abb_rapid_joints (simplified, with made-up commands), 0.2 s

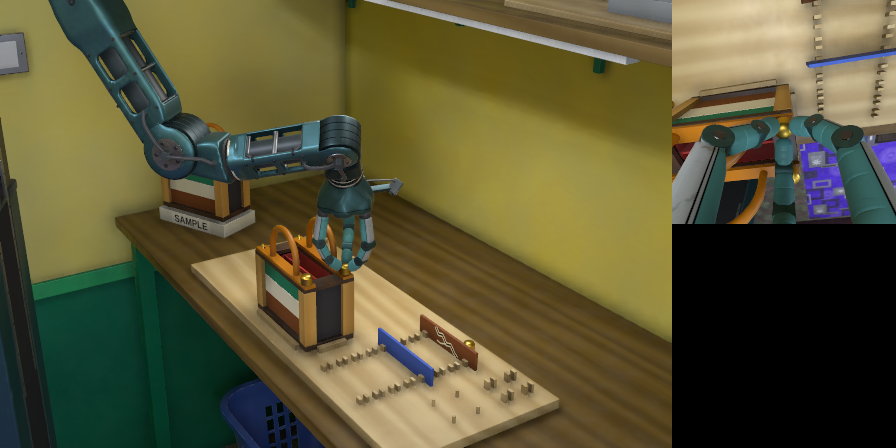R joints 20 23 80 41 -104 94, 501 -81 172, 0 -1 -100, -25 -97 1, 13, tips 0 -14 152, 13 7 153, -13 8 152. Torso joints 823. Base. Camera 332 -1420 813, 10 91 -39, 99 -12 -1
MoveAbsJ [20.2,23.2,80.0,40.9,-103.7,94.2], v10, fine, tool0;
g_MoveTo 12.9;
Set_thumb [0.0,-14.0,152.4];
Set_index [12.9,7.4,152.7];
Set_middle [-13.3,7.7,152.1];
Set_torso [823.2];
Set_base [0.0,0.0,0.0];

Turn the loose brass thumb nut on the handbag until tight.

MoveAbsJ [19.4,16.9,88.6,35.4,-86.9,119.1], v200, fine, tool0;
g_MoveTo 12.6;
Set_thumb [0.0,-15.0,152.5];
Set_index [12.3,7.7,152.5];
Set_middle [-12.8,7.4,152.0];
